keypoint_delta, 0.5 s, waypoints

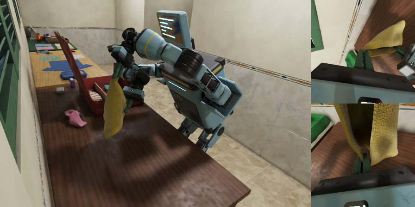R -125 451 801, -34 60 -73, -91 -1 41, 3. L -159 270 776, -26 71 -65, 44 69 58, 4. Base. Camera 654, 3 45 89, 100 -6 0

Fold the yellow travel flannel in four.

R490489518507510507514509501 L520499484479508525494516522 B500500500
